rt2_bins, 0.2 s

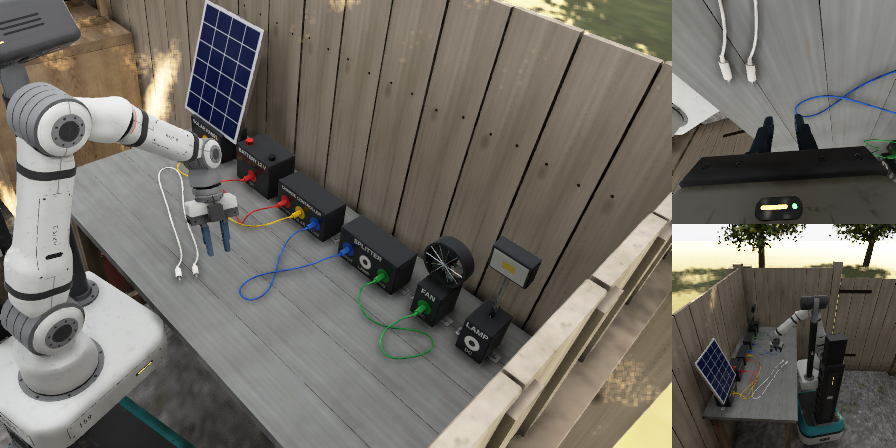R 171 369 95, 37 -22 -90, 49 87 -1, 30. Base. Camera 814 -319 986, -34 68 -65, 84 53 11

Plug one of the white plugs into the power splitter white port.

0 102 116 117 131 127 106 186 128 128 128
